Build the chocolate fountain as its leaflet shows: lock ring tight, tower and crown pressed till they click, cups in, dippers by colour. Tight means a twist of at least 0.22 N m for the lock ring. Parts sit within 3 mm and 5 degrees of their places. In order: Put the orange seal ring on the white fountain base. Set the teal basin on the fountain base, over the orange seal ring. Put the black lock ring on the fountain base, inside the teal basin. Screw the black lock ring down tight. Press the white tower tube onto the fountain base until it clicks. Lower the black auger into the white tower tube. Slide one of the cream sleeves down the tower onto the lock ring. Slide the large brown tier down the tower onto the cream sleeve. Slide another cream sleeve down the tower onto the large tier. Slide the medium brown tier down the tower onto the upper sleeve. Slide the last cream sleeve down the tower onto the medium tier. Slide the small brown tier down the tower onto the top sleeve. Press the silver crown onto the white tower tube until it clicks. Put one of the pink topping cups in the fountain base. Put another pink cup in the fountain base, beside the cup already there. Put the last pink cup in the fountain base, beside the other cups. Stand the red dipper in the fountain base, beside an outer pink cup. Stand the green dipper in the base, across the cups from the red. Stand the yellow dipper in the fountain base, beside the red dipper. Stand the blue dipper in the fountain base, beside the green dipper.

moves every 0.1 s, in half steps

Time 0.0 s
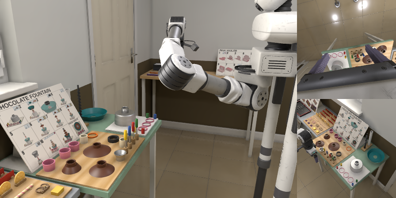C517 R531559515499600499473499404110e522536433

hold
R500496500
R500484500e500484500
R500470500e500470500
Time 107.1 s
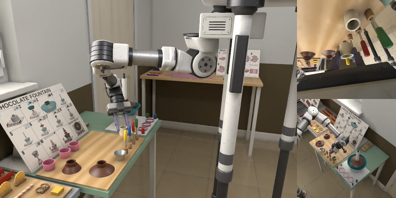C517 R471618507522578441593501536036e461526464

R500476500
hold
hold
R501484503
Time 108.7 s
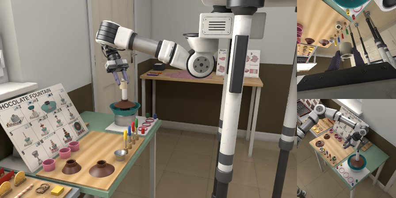C517 R469571550534578447583501556036e464509491

R495438586500490500500
R496440588500490500500e536466587
R497444587500490500500e554444596
R496454580502492501500e563446594
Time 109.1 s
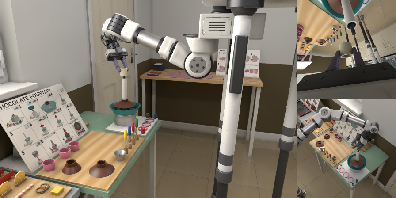C517 R468559566538577449579501561036e471503510

R494468571502492501500e566458591
R495486555500492500500e555480575
R497506536502492501500
R500514516
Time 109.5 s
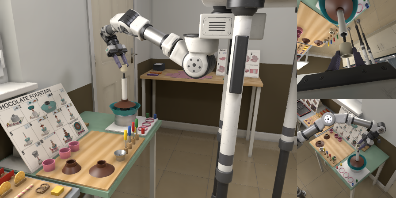C517 R467556579541578453575500566036e482498526

R500510504
hold
R500500500
R498500499
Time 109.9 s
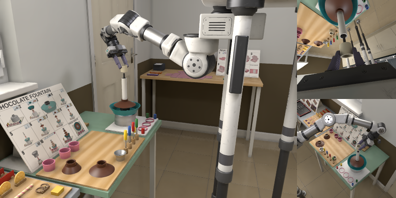C517 R467557579541578453575500566036e482499526

R498508499
R500520500497500501500e489520498
R500530500e484528495
R500536500e481532493
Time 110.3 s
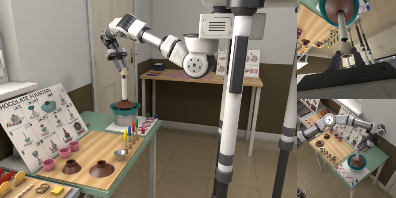C517 R467561579541578452575501566036e480503526

R500530500
R500522500
R500516500
R500514500
